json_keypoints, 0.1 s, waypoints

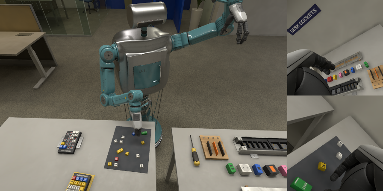R 448 -180 49, 0 -1 -100, 95 -32 1, 10, tips 15 29 124, 15 65 125, 7 43 74. L 397 320 530, 0 0 -100, -100 0 0, 96, tips 15 12 123, 21 -106 124, 4 -106 125. Base. Camera 939 -332 819, -69 26 -68, 35 94 0
{"right": {"points": [448.0, -179.0, 168.5, 434.2, -175.6, 48.5, 462.4, -185.1, 48.6], "thumb": [14.9, 29.2, 124.0], "index": [15.2, 64.9, 125.4], "middle": [6.6, 43.1, 74.4]}, "left": {"points": [396.9, 320.2, 649.7, 338.6, 319.8, 529.9, 454.6, 320.1, 529.6], "thumb": [15.1, 12.0, 123.1], "index": [21.2, -105.7, 124.2], "middle": [4.1, -106.2, 125.3]}, "base": [0.0, 0.0, 0.000]}

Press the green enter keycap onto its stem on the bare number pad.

{"right": {"points": [438.6, -150.5, 160.5, 423.7, -147.8, 40.6, 452.1, -154.0, 40.5], "thumb": [15.0, 29.1, 124.0], "index": [14.8, 64.1, 125.3], "middle": [6.6, 43.2, 74.6]}, "left": {"points": [396.7, 319.7, 648.9, 338.6, 319.6, 528.9, 454.6, 319.7, 528.8]}, "base": [0.4, 0.2, 0.000]}
